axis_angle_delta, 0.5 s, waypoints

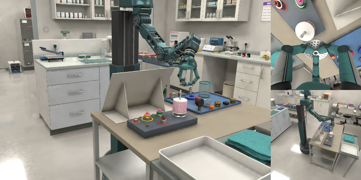R 625 -144 196, 0 1 -100, -36 93 0, 13, tips 0 -15 136, 13 7 136, -13 8 136. Base. Camera 1429 -1157 508, -75 61 -26, 63 78 1

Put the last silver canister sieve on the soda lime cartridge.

position: 0.9 -5.4 -0.7; rotation: -0.03 0.00 -1.00 10.4; gripper: 0.0; thumb: 0.0 0.2 -0.1; index: -0.4 -0.2 -0.2; middle: 0.4 -0.2 -0.2
